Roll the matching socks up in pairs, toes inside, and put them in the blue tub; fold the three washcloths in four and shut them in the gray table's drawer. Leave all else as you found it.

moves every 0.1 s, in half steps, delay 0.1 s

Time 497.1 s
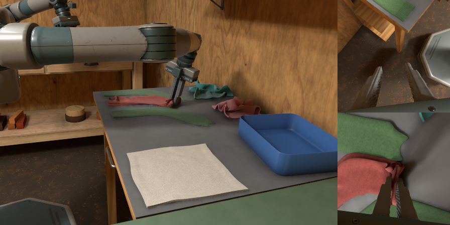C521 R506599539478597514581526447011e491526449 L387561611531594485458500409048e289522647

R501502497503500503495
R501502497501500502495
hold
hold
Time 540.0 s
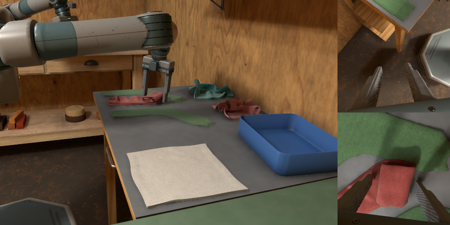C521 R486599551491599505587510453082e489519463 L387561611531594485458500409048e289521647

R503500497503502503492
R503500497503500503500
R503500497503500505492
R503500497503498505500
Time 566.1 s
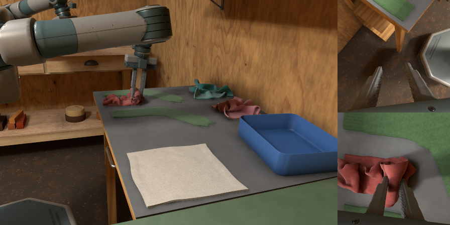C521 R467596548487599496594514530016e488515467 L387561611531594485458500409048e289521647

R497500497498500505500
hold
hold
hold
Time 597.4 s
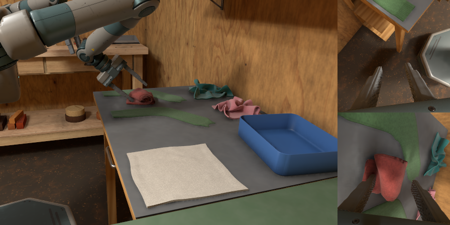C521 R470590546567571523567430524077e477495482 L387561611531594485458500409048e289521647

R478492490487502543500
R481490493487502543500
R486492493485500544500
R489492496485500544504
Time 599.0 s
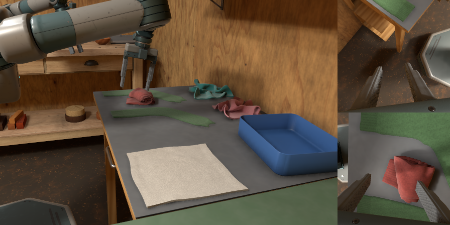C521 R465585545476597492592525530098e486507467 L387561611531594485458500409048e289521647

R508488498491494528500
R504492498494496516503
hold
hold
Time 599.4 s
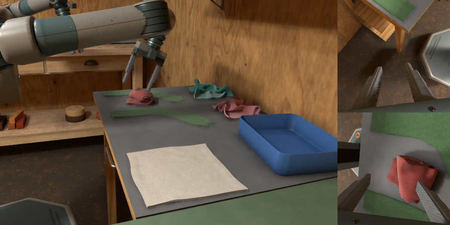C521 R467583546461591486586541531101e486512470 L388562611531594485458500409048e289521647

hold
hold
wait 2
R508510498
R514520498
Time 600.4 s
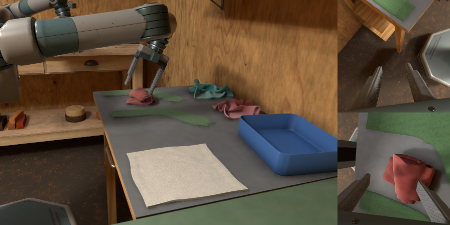C521 R469587545461591485585541532101e487514471 L388562611531594485458500409048e289521647

R477498489
R472496487e500490496
R470496487
R472498487
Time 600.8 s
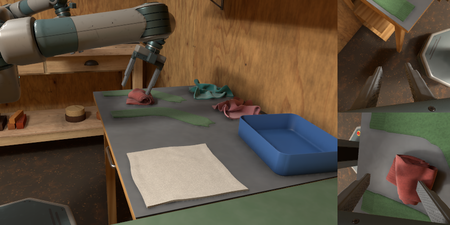C521 R465587544462591486585540533101e487513469 L387562611531594485458500409048e289521647

R472498487
R474498486
R474498488
R474498488
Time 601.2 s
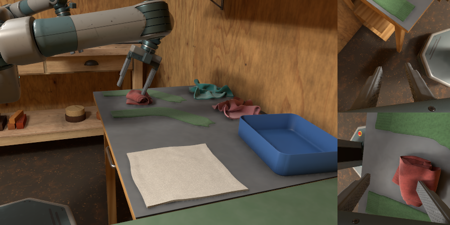C521 R461587542462591486585540533101e487512467 L387561611531594485458500409048e289521647

R473498488
R472498487
R473498488
R474498488
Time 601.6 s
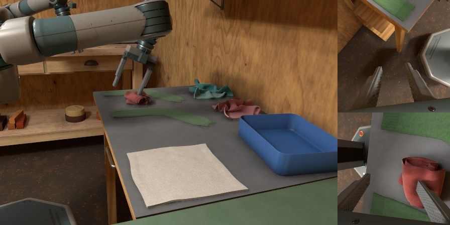C521 R456587541462591486585540533101e487511466 L387561611531594485458500409048e289521647

R482498491
hold
hold
hold
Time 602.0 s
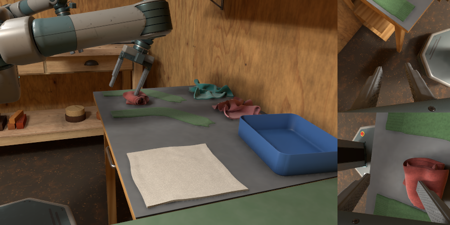C521 R454587540462591486585541533101e487511465 L387561611531594485458500409048e289521647

hold
R505486497503496492503
R513476500507492481506
R521474503512490473500
R527486505513490470504
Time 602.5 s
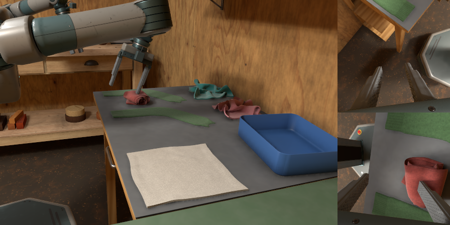C521 R456584540470594487587533536107e487507465 L387562611531594485458500409048e289521647

R534498511514492469500
R542510516514494469504
R551522520514496469500e495482503
R554530521514496469500e497492503
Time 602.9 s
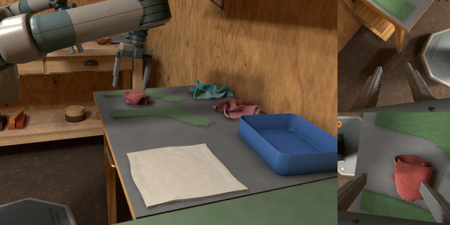C521 R462586543487599494590514542115e486503464 L387561611531594485458500409048e289521647

R541526516e498496505
R521514508508498488500e500504504
hold
hold
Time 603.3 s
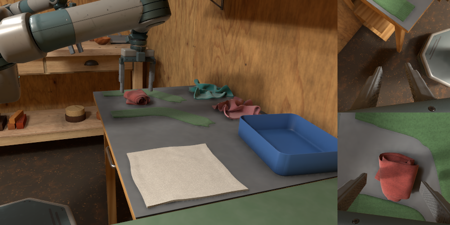C521 R467589545496600498590504543115e486503464 L387562611531594485458500409048e289521647

hold
R501514497
R504530498501500497500
R504544498
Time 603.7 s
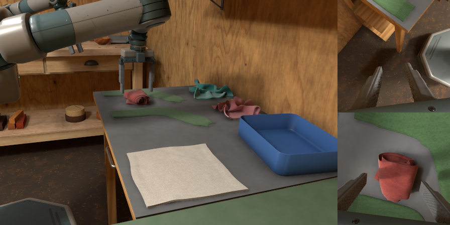C521 R468591545497600499590503543115e486504464 L387561611531594485458500409048e289521647

R504546498500500496500
R502542499503500497500
R502534499503500497500
R502524499503500497500
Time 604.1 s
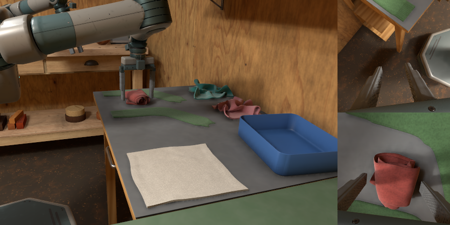C521 R468598545499600500590501543115e487508465 L387562611531594485458500409048e289521647

R501516497501500497491
R502508499
R502502499502500499486
hold
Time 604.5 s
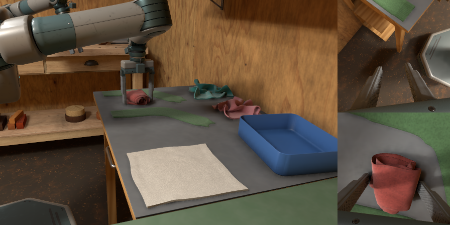C521 R469600545500600500590500543097e487509465 L387561611531594485458500409048e289521647

R501498497502502499490
hold
R499498498499500498490
hold
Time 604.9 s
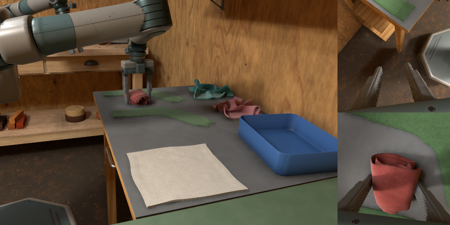C521 R469600545500600500590499543077e487509465 L387561611531594485458500409048e289521647

R499498498500500500490
hold
R501498497502500499491
hold
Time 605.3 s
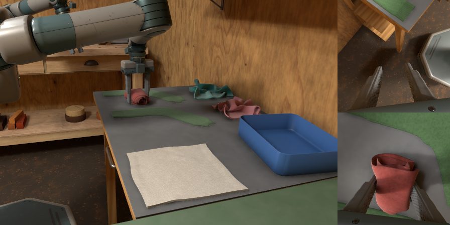C521 R469600545501600500590499543058e487509465 L387561611531594485458500409048e289521647

R499498498500500500490
R499500498500500500500
R499500498500500500490
R499500498500500500490
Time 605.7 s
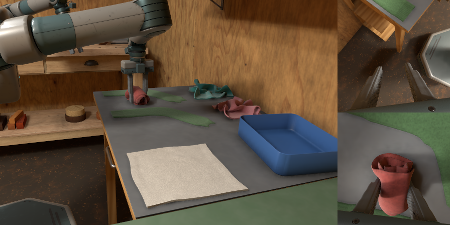C521 R469600545501600500590499543039e487509465 L387561611531594485458500409048e289521647

R499498498500500500490
hold
hold
R499500498502500499500
hold
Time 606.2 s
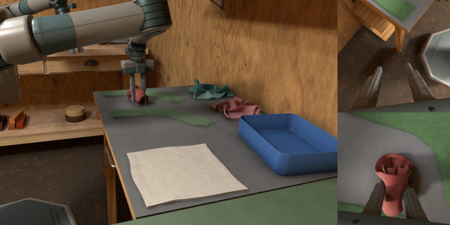C521 R469600545501600500590499543030e487509465 L387561611531594485458500409048e289521647

hold
hold
R498480496
R498460496501502497500e493470499
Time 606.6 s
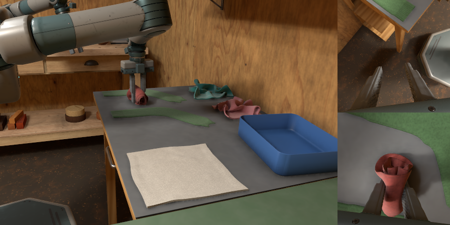C521 R469600545501600501590499543030e487508465 L387562611531594485458500409048e289521647

R499444498
R501440497501502497500
R503440497502502495500
R508442490502504495500
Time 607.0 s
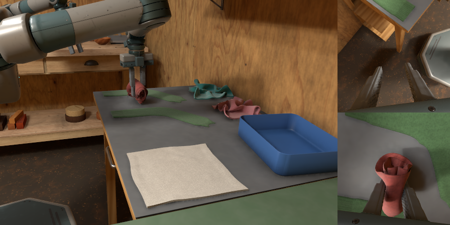C521 R469591545503600502591497542029e486502464 L387561611531594485458500409048e289521647

R517442479503504492500
R530442464504506489500
R544440449505506487500
R557442432505508487500
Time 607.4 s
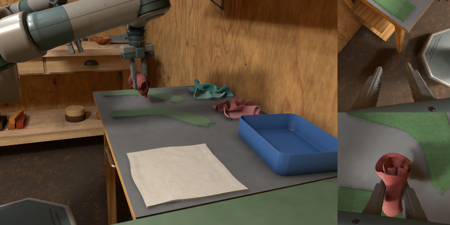C521 R473582541509600503592491539029e485496457 L387562611531594485458499409048e289521647

R567444421506506489500e498472406
R574448413506506489500
R579452408505506487500
R580458406503508488500
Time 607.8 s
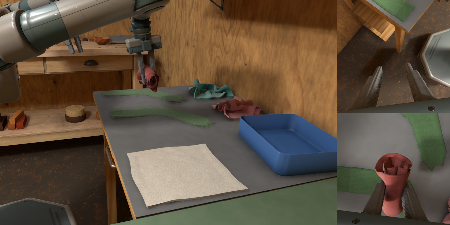C521 R485573528516599507592483536029e485492440 L387561611531594485458500409048e289521647

R576468407503508488500
R574476413503506488500
R571486416504506489500e488510413
R569492420502504490500
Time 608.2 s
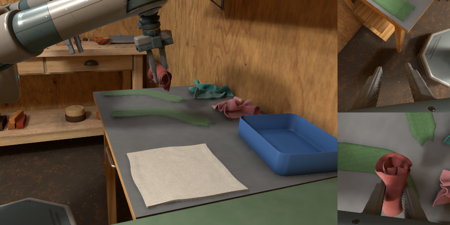C521 R497569514522597508592476532029e483493424 L387561611531594485458500409048e289521647

R568496422503504492500
R566496423503504492500
R566498423501504493500
R566498423500504491500
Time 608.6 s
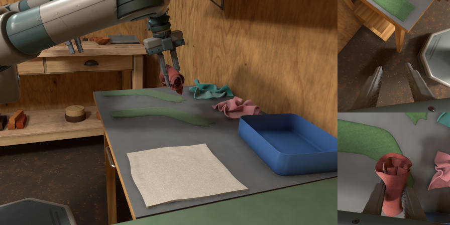C521 R508568501527596509591472529029e481497411 L388561611531594485458500409048e289521647

R566498423500504491500e483520435
R568498422502504490500e480516439
R568496422503504492500e481522440
R568496422503504492500e481522445
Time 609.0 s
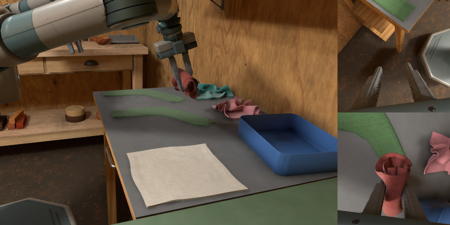C521 R520568489531595509591468527029e478500400 L388561611531594485458500409048e289521647

R569496422501504493500
R569498422500504491500
R569496422502504490500
R569498422502504490500
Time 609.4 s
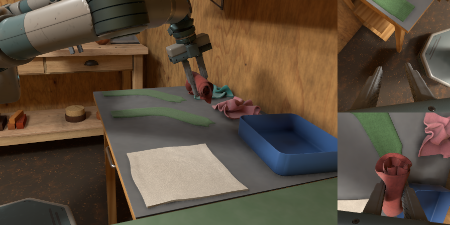C521 R531568476535593510590464525029e475504391 L388561611531594485458500409048e289521647

R569496422503504492500
R571496421501504493500
R571496421503504492500e483516468
R571496421502504490500
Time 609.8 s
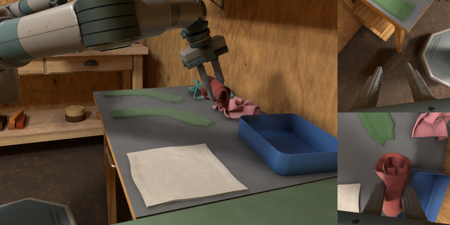C521 R543568464539592510589460523029e472509384 L388561611531594485458500409048e289521647

R573496420502504490500
R573496420502504490500
R573498420500504491500
R570498423501504493500
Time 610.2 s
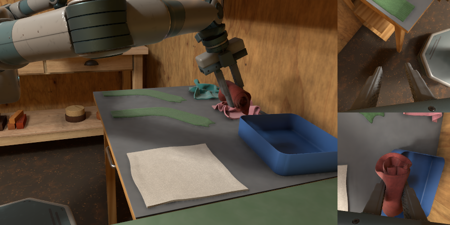C521 R555568451543590510587456520029e469511380 L388561611531594485458500409048e289521647

R549496444501502493500
R527496468
hold
hold
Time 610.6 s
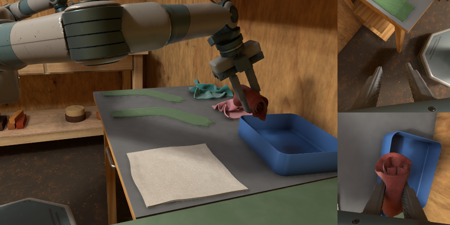C521 R562568444546588511586453519029e468513379 L388561610531594485458500409048e289521647

hold
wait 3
R496496502
hold
hold
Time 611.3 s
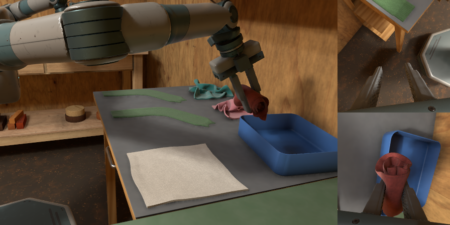C521 R562567444546588510586453519029e468513379 L388561611531594485458500409048e289521647

R498498501
R498498501
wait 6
R526500486
R557504471501502497500e515492522
